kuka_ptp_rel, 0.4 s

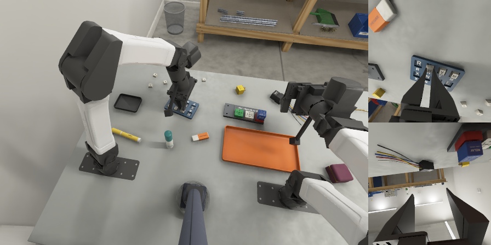R joints -1 -39 154 2 84 -6, 358 -294 110, 89 8 -46, -12 99 -5, 75. L joints 32 16 107 46 83 19, 324 93 27, 9 -19 -98, 26 95 -16, 14. Camera -93 12 629, 50 9 -86, 17 -99 0

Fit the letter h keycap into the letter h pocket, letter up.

L: PTP_REL {A1 0.00, A2 -0.51, A3 0.01, A4 -0.02, A5 1.01, A6 0.00}
L: GRIP(12.5)
